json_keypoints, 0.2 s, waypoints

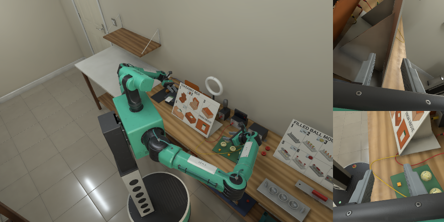R 542 -207 1070, -24 80 -55, 96 28 -1, 51. L 474 481 998, 17 -95 -26, -83 -28 48, 44. Base. Camera -69 -954 2247, 21 69 -69, 91 -40 -12
{"right": {"points": [570.4, -302.8, 1136.3, 508.0, -216.4, 1070.8, 575.8, -196.7, 1070.2]}, "left": {"points": [453.8, 594.7, 1028.6, 447.3, 471.7, 1013.0, 500.3, 489.4, 982.1]}, "base": [0.0, 0.0, 0.000]}

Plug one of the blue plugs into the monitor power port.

{"right": {"points": [570.7, -303.0, 1136.2, 508.2, -216.7, 1070.7, 576.0, -197.0, 1070.1]}, "left": {"points": [453.2, 645.5, 1046.6, 447.3, 525.3, 1016.1, 501.2, 546.5, 989.1]}, "base": [0.2, 0.0, 0.000]}
